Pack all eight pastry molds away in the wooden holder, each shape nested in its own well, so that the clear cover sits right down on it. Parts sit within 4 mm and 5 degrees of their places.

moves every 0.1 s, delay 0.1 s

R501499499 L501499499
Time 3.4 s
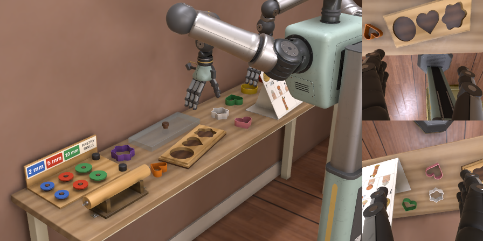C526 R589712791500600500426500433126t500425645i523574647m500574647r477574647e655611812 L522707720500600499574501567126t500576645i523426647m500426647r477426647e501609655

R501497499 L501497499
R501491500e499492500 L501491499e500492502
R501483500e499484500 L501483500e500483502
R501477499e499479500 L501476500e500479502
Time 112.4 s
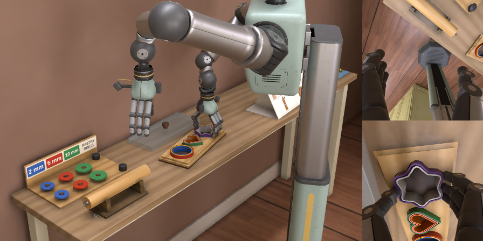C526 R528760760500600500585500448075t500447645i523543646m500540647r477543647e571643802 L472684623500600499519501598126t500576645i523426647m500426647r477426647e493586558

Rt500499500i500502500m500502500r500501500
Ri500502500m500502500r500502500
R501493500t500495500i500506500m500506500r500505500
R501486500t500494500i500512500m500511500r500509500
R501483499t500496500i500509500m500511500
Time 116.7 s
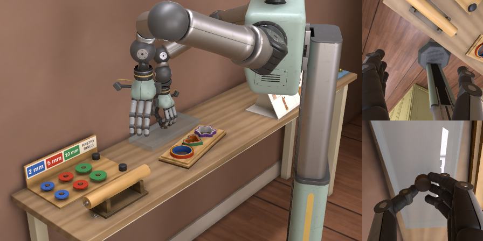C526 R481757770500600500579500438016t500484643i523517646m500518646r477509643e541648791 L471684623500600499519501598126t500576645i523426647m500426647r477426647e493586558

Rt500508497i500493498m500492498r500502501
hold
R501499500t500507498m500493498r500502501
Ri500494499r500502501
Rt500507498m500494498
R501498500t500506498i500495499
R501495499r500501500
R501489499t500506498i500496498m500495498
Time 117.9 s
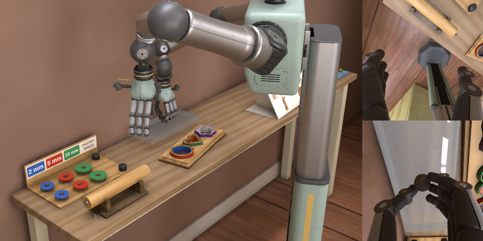C526 R483747768500600500579500439017t500483644i523517647m500517647r477512645e544643794 L471684623500600499519501598126t500576645i523426647m500426647r477426647e493586558

R532487466500496500500t500509497i500493498m500492498r500498500e509495506
R535493464500495500500e506498503
R535495463500495500500e504502501
R534496463500495500500e501505499
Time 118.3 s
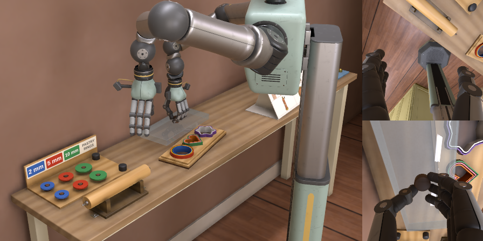C526 R495743755499600500582501443017t500483644i523517647m500517647r477511645e548642796 L472684622500600499519501598126t500576645i523426647m500426647r477426647e493586558

R532497466500496500500m500493498e499505498
R529498469500497499500t500507498r500501500
R524500475500497499500i500494498
R519502481t500506498m500494498
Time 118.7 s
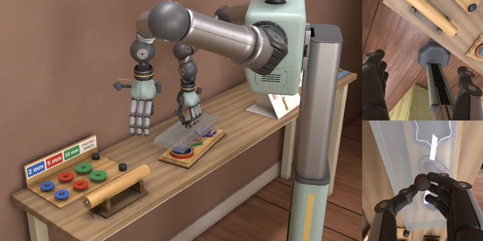C526 R508743740500600500585500448017t500483645i523517647m500517647r477511645e548644796 L472684622500600499519501598126t500576645i523426647m500426647r477426647e493586558

R511503489i500495498r500501500
R505504495t500506498
R502503497t500505498m500495498
R501500499
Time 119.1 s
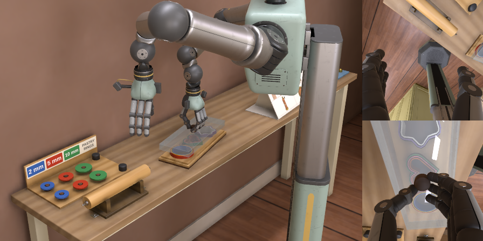C526 R512745736500600500586500449017t500482645i523517647m500517647r477512645e548647794 L471684622500600499519501598126t500576645i523426647m500426647r477426647e493586558

hold
Rt500506498
hold
R501500499t500507497
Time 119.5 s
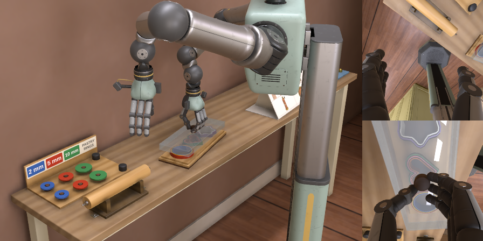C526 R512745736500600500586500449017t500482645i523517647m500517647r477512645e548647794 L472684622500600499519501598126t500576645i523426647m500426647r477426647e493586558

R501503499501500500500
R501506499502501499500
R501508499502502499500
R501507498502501499500t500507498i500494498m500494498
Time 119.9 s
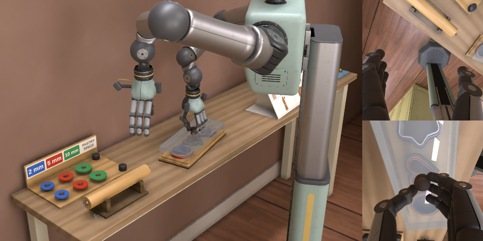C526 R512748736501600502585500448017t500482644i523517647m500517647r477512645e546649793 L471684622500600499519501598126t500576645i523426647m500426647r477426647e493586558

R501504499
hold
Rt500508497r500499500
hold
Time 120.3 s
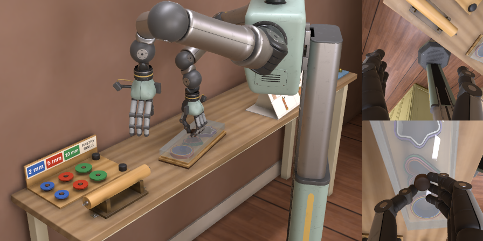C526 R512749736502600503585500448017t500482645i523517647m500517647r477512645e545650792 L471684622500600499519501598126t500576645i523426647m500426647r477426647e493586558

hold
R501499499t500506498r500501500
R501500499500501500500
R501500499
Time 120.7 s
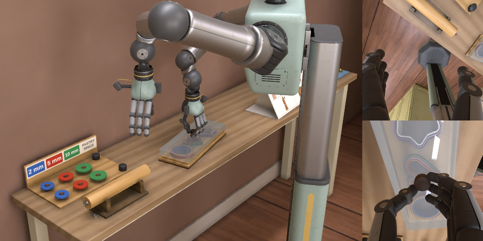C526 R512750736502600503585500448017t500482645i523517647m500517647r477511645e545650792 L471684622500600499519501598126t500576645i523426647m500426647r477426647e493586558

R501501500i500495498
R501503500
R501505500
R501504499
